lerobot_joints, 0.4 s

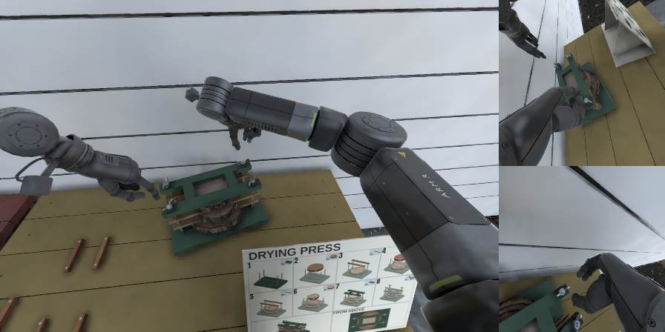R joints 85 4 -82 75 46 -106 101, 550 2 281, 0 -1 -100, 80 -60 1, 33, tips 15 23 124, 24 71 126, 6 71 125, -10 40 66, -22 39 59. L joints -31 117 23 122 117 -48 -31, 346 281 282, -9 20 -98, -41 89 22, 0, tips 33 -78 94, 28 -109 121, 5 -40 64, -10 -37 59, -22 -37 55. Torso joints 392. Base. Camera 72 0 684, 68 -3 -73, -4 -100 0
{"right_j1.pos": 84.9, "right_j2.pos": 3.8, "right_j3.pos": -81.9, "right_j4.pos": 75.3, "right_j5.pos": 46.2, "right_j6.pos": -105.7, "right_j7.pos": 100.5, "right_grip.pos": 34, "right_thumb_x.pos": 14.8, "right_thumb_y.pos": 23.0, "right_thumb_z.pos": 124.0, "right_index_x.pos": 23.6, "right_index_y.pos": 70.8, "right_index_z.pos": 125.5, "right_middle_x.pos": 6.3, "right_middle_y.pos": 70.8, "right_middle_z.pos": 125.5, "right_ring_x.pos": -9.8, "right_ring_y.pos": 40.4, "right_ring_z.pos": 65.6, "right_little_x.pos": -21.5, "right_little_y.pos": 39.3, "right_little_z.pos": 59.1, "left_j1.pos": -30.6, "left_j2.pos": 116.6, "left_j3.pos": 23.1, "left_j4.pos": 121.7, "left_j5.pos": 117.4, "left_j6.pos": -47.9, "left_j7.pos": -30.7, "left_grip.pos": 0, "left_thumb_x.pos": 32.8, "left_thumb_y.pos": -78.0, "left_thumb_z.pos": 94.3, "left_index_x.pos": 28.3, "left_index_y.pos": -109.5, "left_index_z.pos": 121.4, "left_middle_x.pos": 5.5, "left_middle_y.pos": -40.0, "left_middle_z.pos": 64.0, "left_ring_x.pos": -9.8, "left_ring_y.pos": -37.5, "left_ring_z.pos": 58.7, "left_little_x.pos": -21.9, "left_little_y.pos": -37.1, "left_little_z.pos": 54.9, "t1.pos": 391.9, "forward.pos": 0.0, "left.pos": 0.0, "turn_left.pos": 0.0}

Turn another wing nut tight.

{"right_j1.pos": 85.0, "right_j2.pos": 3.7, "right_j3.pos": -81.8, "right_j4.pos": 75.6, "right_j5.pos": 46.2, "right_j6.pos": -106.1, "right_j7.pos": 100.8, "right_grip.pos": 34, "right_thumb_x.pos": 14.7, "right_thumb_y.pos": 22.9, "right_thumb_z.pos": 124.1, "right_index_x.pos": 23.6, "right_index_y.pos": 70.6, "right_index_z.pos": 125.5, "right_middle_x.pos": 6.1, "right_middle_y.pos": 71.2, "right_middle_z.pos": 125.6, "right_ring_x.pos": -9.8, "right_ring_y.pos": 40.4, "right_ring_z.pos": 65.4, "right_little_x.pos": -21.4, "right_little_y.pos": 39.4, "right_little_z.pos": 58.9, "left_j1.pos": -30.0, "left_j2.pos": 116.0, "left_j3.pos": 22.7, "left_j4.pos": 122.1, "left_j5.pos": 117.1, "left_j6.pos": -48.1, "left_j7.pos": -30.6, "left_grip.pos": 0, "left_thumb_x.pos": 32.8, "left_thumb_y.pos": -78.2, "left_thumb_z.pos": 94.5, "left_index_x.pos": 28.8, "left_index_y.pos": -108.9, "left_index_z.pos": 121.4, "left_middle_x.pos": 5.5, "left_middle_y.pos": -39.9, "left_middle_z.pos": 63.9, "left_ring_x.pos": -9.8, "left_ring_y.pos": -37.5, "left_ring_z.pos": 58.5, "left_little_x.pos": -21.8, "left_little_y.pos": -37.4, "left_little_z.pos": 55.0, "t1.pos": 391.9, "forward.pos": -9.4, "left.pos": 7.2, "turn_left.pos": 4.9}
